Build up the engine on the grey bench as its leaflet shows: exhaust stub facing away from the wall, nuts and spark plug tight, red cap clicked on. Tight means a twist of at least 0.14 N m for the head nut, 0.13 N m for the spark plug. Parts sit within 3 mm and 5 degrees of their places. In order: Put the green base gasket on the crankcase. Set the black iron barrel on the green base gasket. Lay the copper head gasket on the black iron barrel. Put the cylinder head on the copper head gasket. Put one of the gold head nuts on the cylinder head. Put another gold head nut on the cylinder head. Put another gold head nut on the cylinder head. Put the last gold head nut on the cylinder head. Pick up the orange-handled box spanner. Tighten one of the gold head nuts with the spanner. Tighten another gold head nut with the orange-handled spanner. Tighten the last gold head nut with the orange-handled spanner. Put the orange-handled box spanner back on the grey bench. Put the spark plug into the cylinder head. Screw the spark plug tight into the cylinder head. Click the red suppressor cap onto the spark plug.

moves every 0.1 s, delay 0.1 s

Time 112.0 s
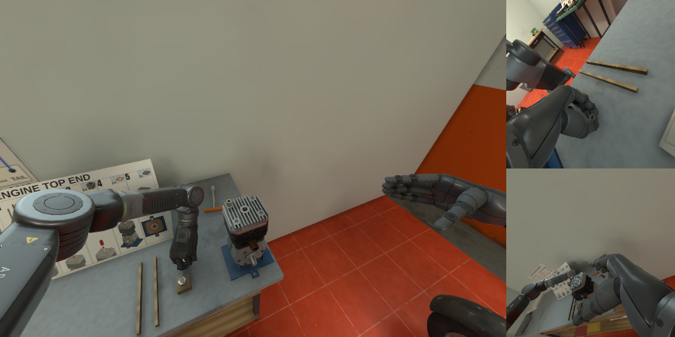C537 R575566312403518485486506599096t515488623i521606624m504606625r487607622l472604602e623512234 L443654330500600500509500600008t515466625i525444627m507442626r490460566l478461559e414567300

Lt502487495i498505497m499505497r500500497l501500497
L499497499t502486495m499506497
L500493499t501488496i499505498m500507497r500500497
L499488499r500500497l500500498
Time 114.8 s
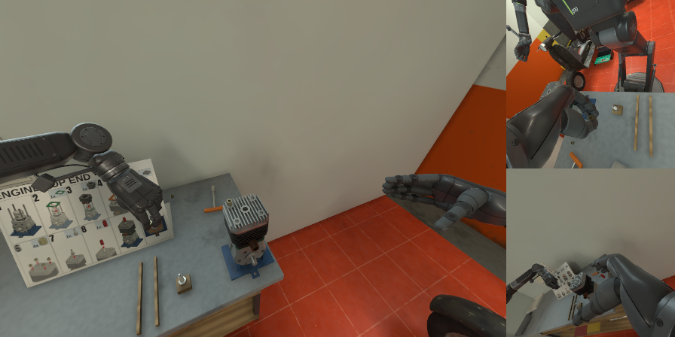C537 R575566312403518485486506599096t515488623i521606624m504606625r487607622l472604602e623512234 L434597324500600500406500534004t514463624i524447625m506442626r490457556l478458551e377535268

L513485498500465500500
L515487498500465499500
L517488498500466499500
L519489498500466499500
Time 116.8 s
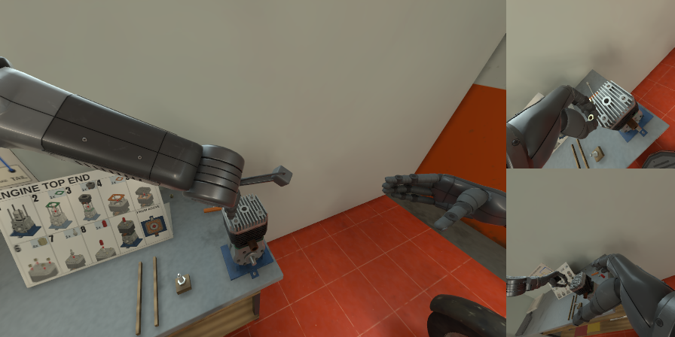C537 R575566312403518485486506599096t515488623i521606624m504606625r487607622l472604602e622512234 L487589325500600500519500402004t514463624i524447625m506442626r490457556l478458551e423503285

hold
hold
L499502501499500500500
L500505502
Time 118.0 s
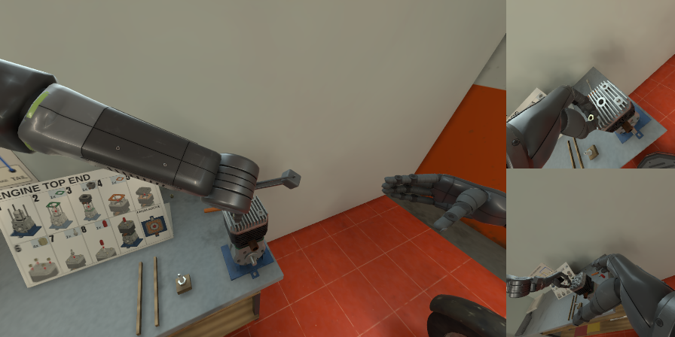C537 R575566312403518485486506599096t515488623i521606624m504606625r487607622l472604602e623512234 L489593326500600500523500403005t514464624i524447625m506442625r490457556l478458551e426507288

L499500499
L498502499
L498504500t499488496i500501500
L499505500
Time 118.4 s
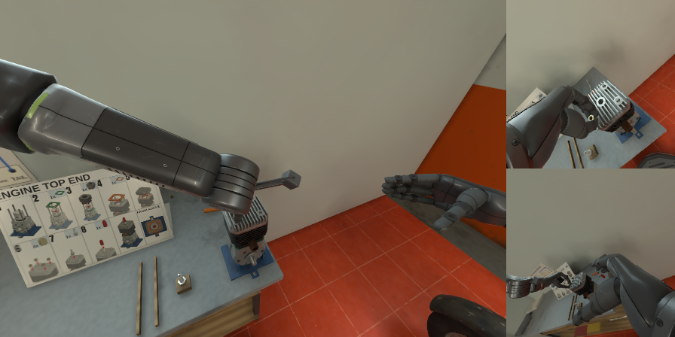C537 R575566312403518485486506599096t515488623i521606624m504606625r487607622l472604602e623512234 L489593326500600500523500403005t514464624i523447625m507442625r490457556l478458551e426507289

L499504500
L499503500500503500500
L499501499500506500500
L499501499500512500500
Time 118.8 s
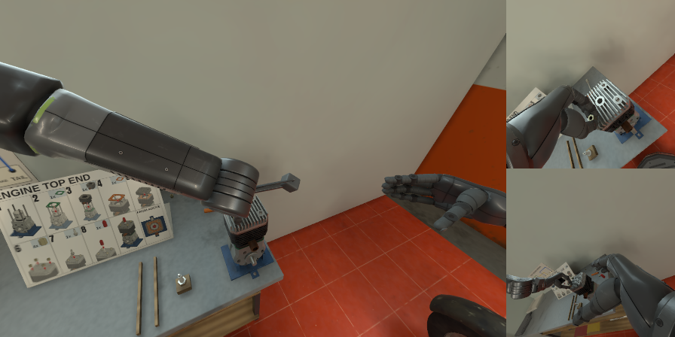C537 R575566312403518485486506599096t515488623i521606624m504606625r487607622l472604602e623512234 L489594326500600500521500402005t514464624i524447625m507442625r490457556l478458551e425508289

L499501499499518500500
L499501499499528500500e474505495
L499501499499537500500
L498501499500544499500t500488496m499508496e462512491
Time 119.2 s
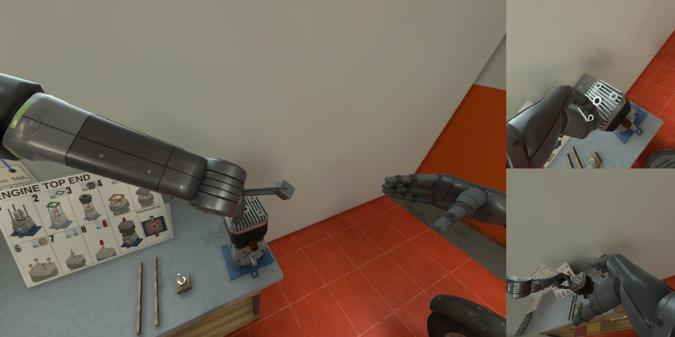C537 R575566312403518485486506599096t515488623i521606624m504606625r487607622l472604602e623512234 L489594326499600500499500400005t514464624i524447625m507442625r490457556l478458551e420509288

L498501499500547499500e466508489
L498501499500545499500
L498501499500540500500t500489496i499502499m500509496
L499501500500535499500
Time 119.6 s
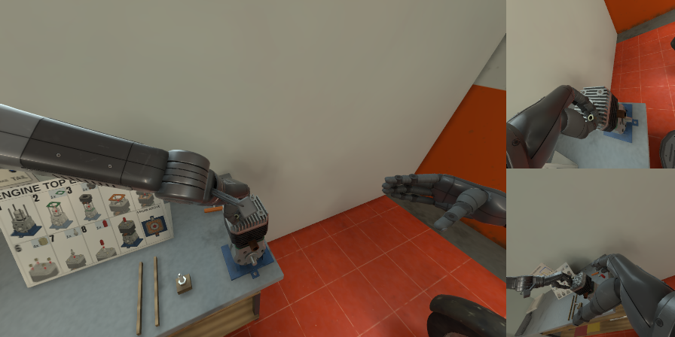C537 R575566312403518486486506599096t515488623i521606624m504606625r487607622l472604602e623512234 L489594325499600500438499421004t514464624i524447625m506442625r490457556l478458551e405513284

L499501500500534499500e477533505
L499501500500535499500e474556512
L498501500500538499500e477569515
L498501500499540499500e487571516
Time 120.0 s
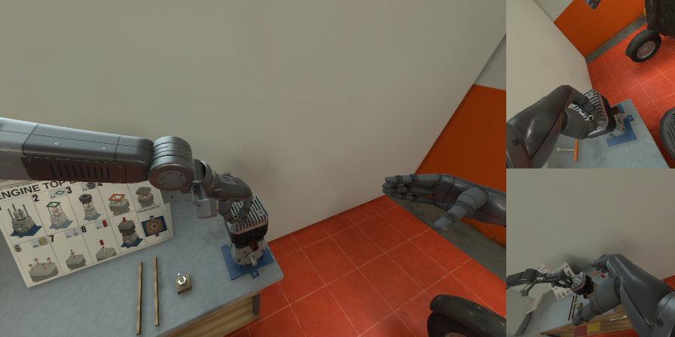C537 R575566312403518486486506599096t515488623i521606624m504606625r487607622l472604602e623512234 L489594325499600500412499452005t514465624i523447625m507443624r490457556l478458551e399523286

L498501501499544500500
L498501501499549500500
L498501501500555499500
L498501501499559499500
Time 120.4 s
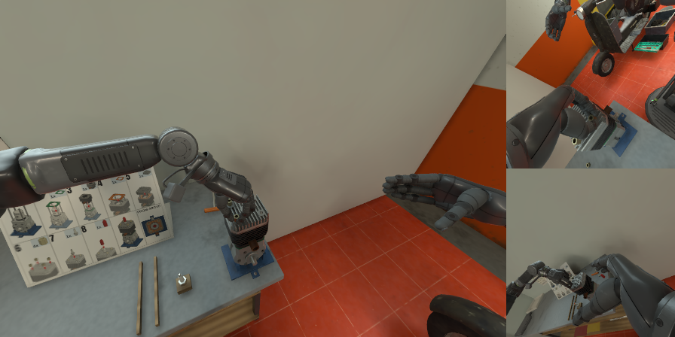C537 R575566312403518486486506599096t515488623i521606624m504606625r487607622l472604602e623512234 L489594325499600500401499517005t515464624i523446625m507443624r490457556l478458551e401548294

L498501501499560499500e548512524
L499501501499561500500
L499501501500561500500
L499501501500561500500e556493515
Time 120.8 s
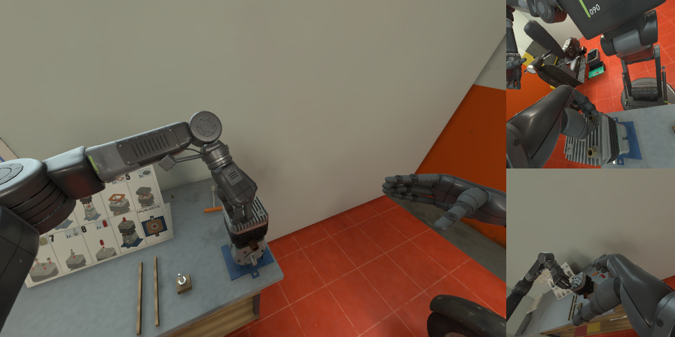C537 R575566312403518486486506599096t515488623i521606624m504606625r487607622l472604602e623512234 L488595325500600500435500576005t515464624i524446625m507443624r490457556l478458551e415551301

L500501501500561500500e553477509
L500500501500561500500e550471505
L500500501500560500500e544468500
L500501501500560501500t497489497m499508497e539466496
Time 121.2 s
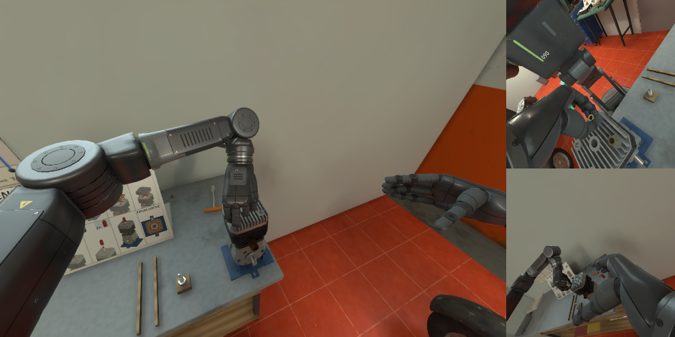C537 R575566312403518485486506599096t515488623i521606624m504606625r487607622l472604602e623512234 L488594326501600500511500599005t516464624i524446625m507443624r490457556l478458551e434545305

L500500500500547501500e529473496
L500500500500526501500
hold
hold
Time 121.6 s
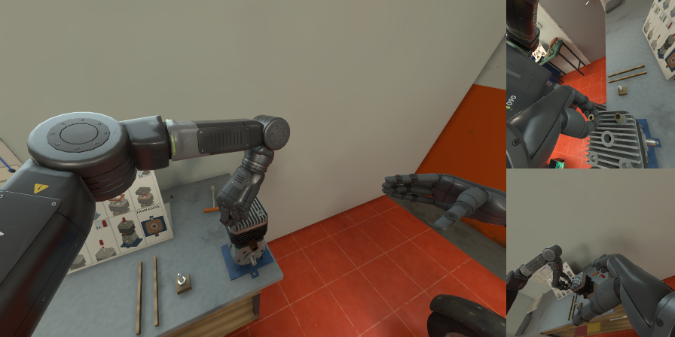C537 R575566312403518485486506599096t515488623i521606624m504606625r487607622l472604602e622512234 L488594326500600500566500575005t515464624i524446625m506442625r490457556l478458551e443535304

hold
L500498499e504496499
L500495499e504493498
hold
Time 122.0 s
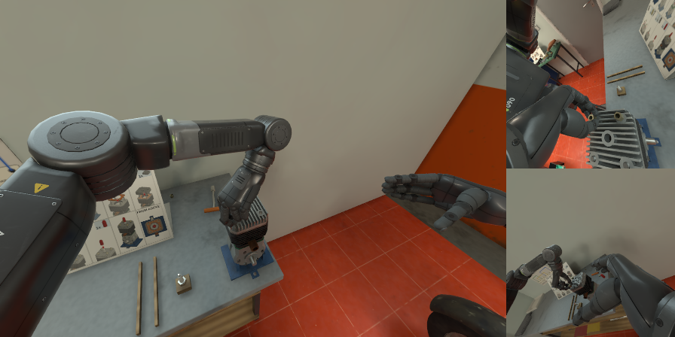C537 R575566312403518485486506599096t515488623i521606624m504606625r487607622l472604602e623512233 L488594326500600500566500575005t515464624i524446625m506442625r490457556l478458551e444534303

hold
hold
L499498499t498495498i500502499m500505497
L499499500t500499500i500499500m500501500
Lt500501500m500499500
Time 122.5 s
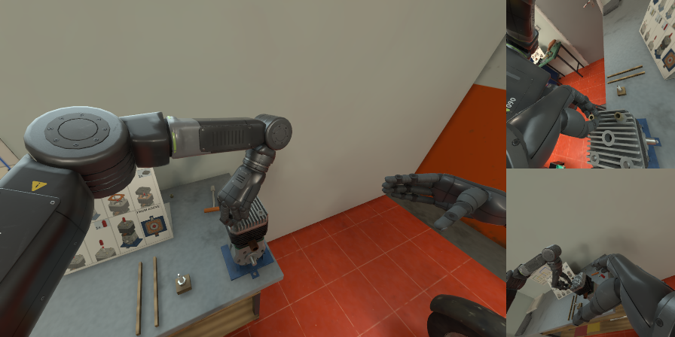C537 R575565312403518485486506599096t515488623i521606624m504606625r487607622l472604602e623512233 L488594326500600500566500575005t515464624i524445625m506441625r490457556l478458551e444534303

Lt500502500i500498500m500498500
Lt500502500i500498500
L499499500499500500500t500503500i500497500m500498500
Lt500505500i500493500m500495500r500501502l501502502
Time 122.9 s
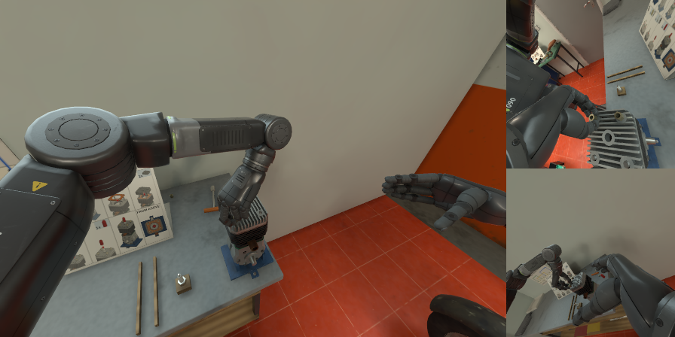C537 R575566312403518485486506599096t515488623i521606624m504606625r487607622l472604602e622512234 L488594326500600500566500575010t515466624i524443626m506439626r490457556l478458551e444534303

Lt500504500r500502506l501503503
Lm500499500r500501505l500502505
Lr500501503l500501504
L498500499r500500502
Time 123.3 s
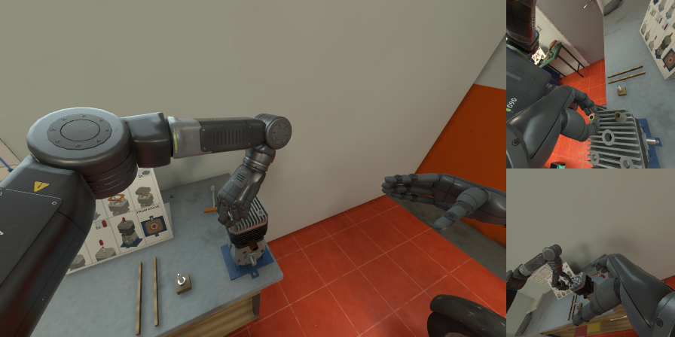C537 R575566312403518485486506599096t515488623i521606624m504606625r487607622l472604602e622512233 L488594326500600499566501575019t515470624i524437626m506435626r490459561l479461554e445534303

Lr500500502l501500502
L498500499r500500502
Lr500500502l501500502
Lr500500502l500500502
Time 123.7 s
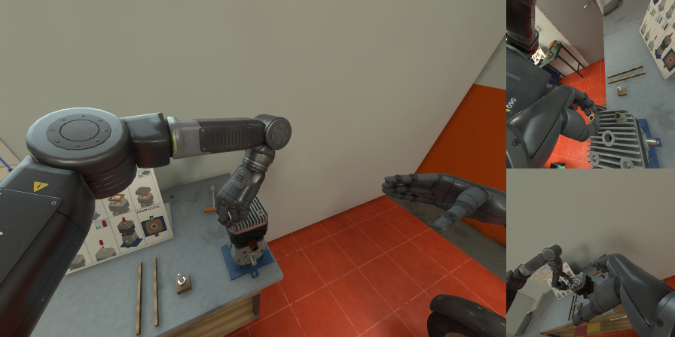C537 R575565312403518485486506599096t515488623i521606624m504606625r487607622l472604602e622512234 L488594326500600499567501575019t515470624i524436626m506436626r490459564l479461558e444534303

hold
Lr500501501
L498492499t500504500i500497500m500496500r500501501e503492498
L498480499e505480494
L489473499501495500500t500503500e496476493
L473477499500488500500e477483494
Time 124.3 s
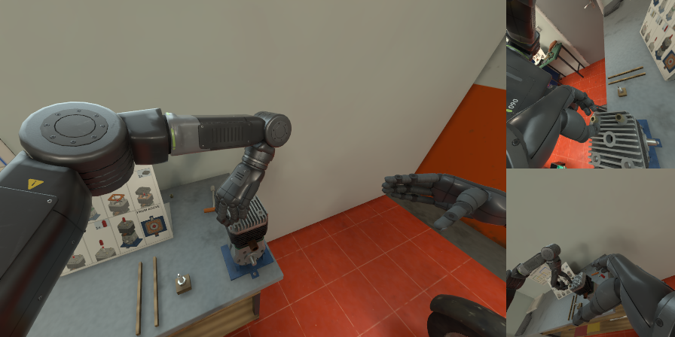C537 R575566312403518485486506599096t515488623i521606624m504606625r487607622l472604602e623512233 L488589326500600499566501575025t515473624i524434626m506433626r490460566l478461559e444528301

L456485499500479500500e459489494
L447491501500473500500e451495493
L447494503500469500500e452498491
L452496504500468500500e457499490
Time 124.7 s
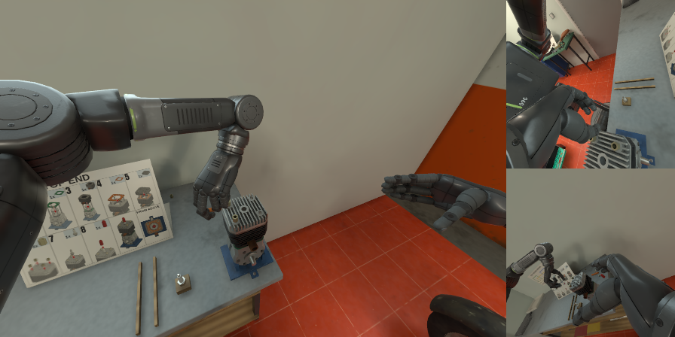C537 R575566312403518485486506599096t515488623i521606624m504606625r487607622l472604602e622512234 L471584326500600500542500591026t515474624i524433626m506432626r490460566l479461559e426525299

L460497505500470500500
L468499505500474500500
L477500503499481500500
L488500501
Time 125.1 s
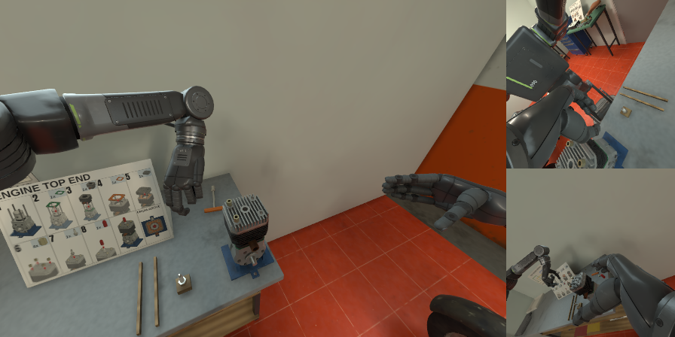C537 R575566312403518486486506599096t515488623i521606624m504606625r487607622l472604602e623512234 L458583328500600500508500600026t515474624i524433626m506432626r490460566l479461559e416526296

L496499500500497500500
hold
hold
B501500499
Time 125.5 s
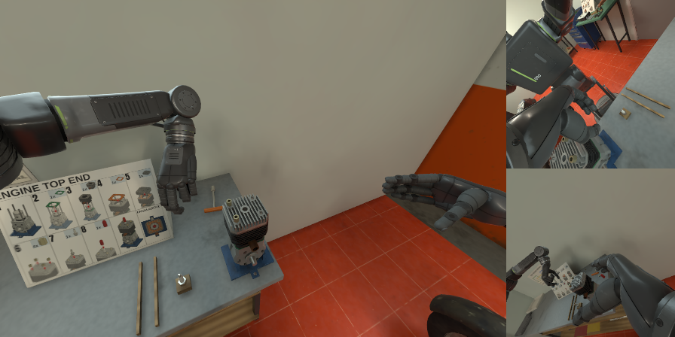C537 R575566312403518485486506599096t515488623i521606624m504606625r487607622l472604602e623512234 L455583329500600499499501600026t515474624i524433626m506432626r490460566l479461559e413526295

B506499489
B516496472
B526493455
B532492444
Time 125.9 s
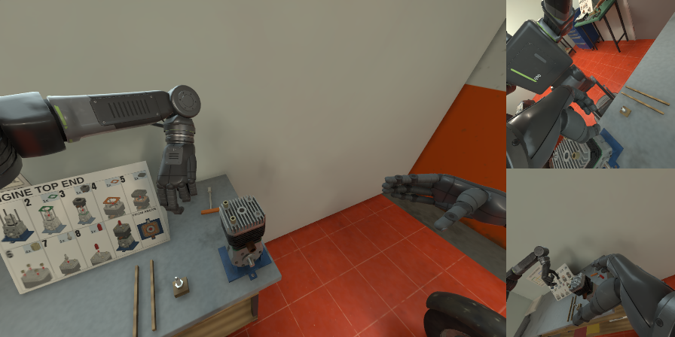C537 R575565313403518486486506599096t515488623i521606624m504606625r487607622l472604602e623512235 L455583329500600500499500600026t515474624i524433626m506432626r490460566l479461559e413526297

B533492443
B529493450
B520495466
B508498485
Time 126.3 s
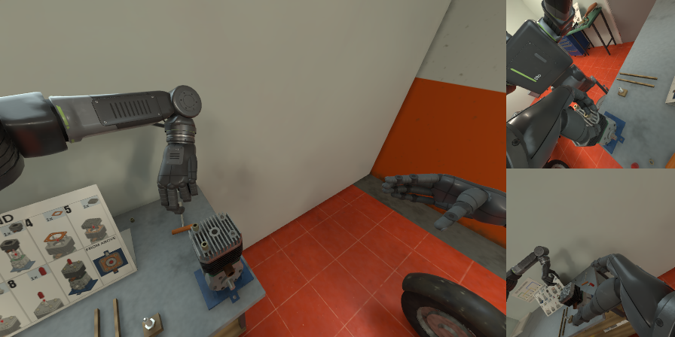C538 R575566312403518485486507599096t515488623i521606624m504606625r487607622l472604602e623512232 L455584328500600499499501600026t515474624i524433626m506432626r490460566l479461559e413526293

hold
hold
hold
hold
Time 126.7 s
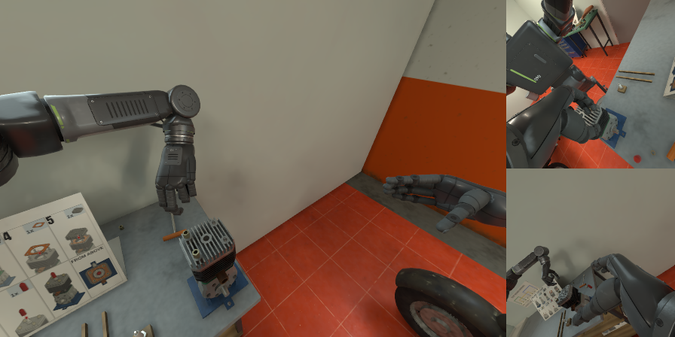C537 R575565312403518486486506599096t515488623i521606624m504606625r487607622l472604602e622512233 L455583328500600500499500600026t515474624i524433626m506432626r490460566l479461559e412526295

hold
hold
hold
hold
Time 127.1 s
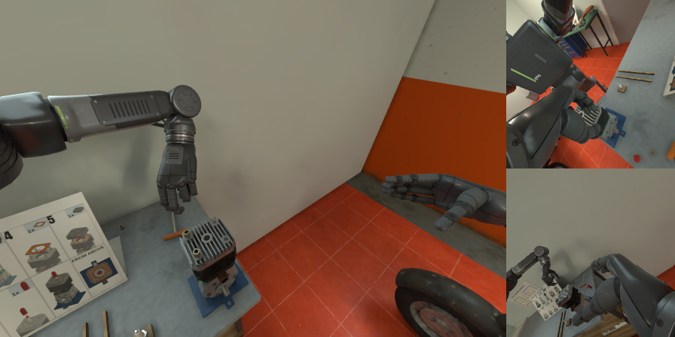C537 R575566312403518485486506599096t515488623i521606624m504606625r487607622l472604602e623512233 L455583329500600499499501600026t515474624i524433626m506432626r490460566l479461559e413526294

hold
hold
L497508505500490500500
L495517510500480500500
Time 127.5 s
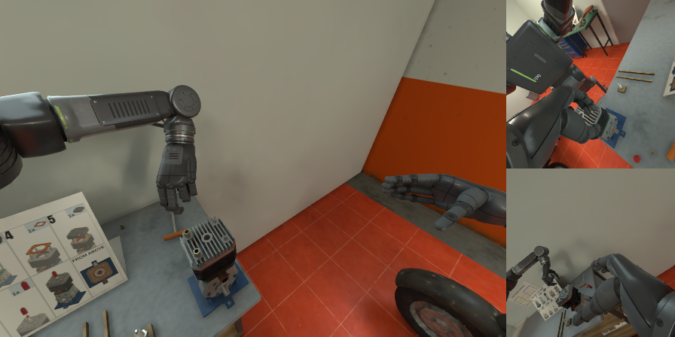C537 R575566312403518485486506599096t515488623i521606624m504606625r487607622l472604602e623512234 L455583329500600499499501600026t515474624i524433626m506432626r490460566l479461559e413526295

L492524513500471500500e489513500
L492525513500467500500
L493524511501465500500
L493524510501464499500e474523494
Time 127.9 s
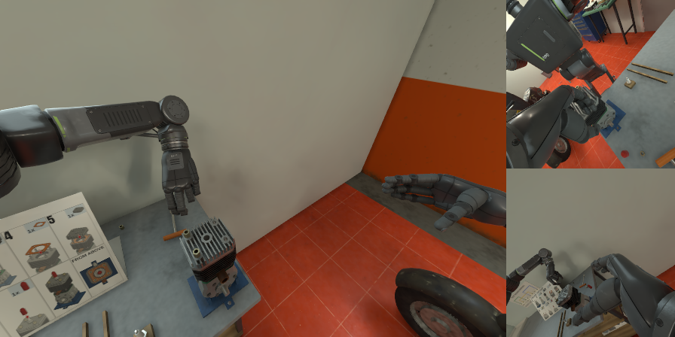C537 R575566312403518485486506599096t515488623i521606624m504606625r487607622l472604602e623512233 L453593334500600499460501592026t515474624i524433626m506432626r490460566l479461559e407533294

L494523510501465499500e471528491
L494524510500465499500e473524489
L494524510500465500500
L494524510501465500500
